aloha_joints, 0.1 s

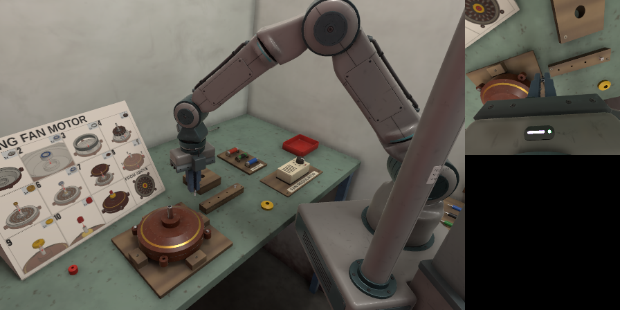R joints -71 36 -4 98 4 46 41, 261 493 89, -1 0 -100, 39 -92 0, 8. Torso joints 514. Camera -415 515 590, 85 -16 -51, -16 -99 5
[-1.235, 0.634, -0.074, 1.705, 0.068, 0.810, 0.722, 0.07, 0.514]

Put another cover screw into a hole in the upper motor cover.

[-1.330, 0.690, -0.126, 1.580, 0.112, 0.883, 0.851, 0.00, 0.514]
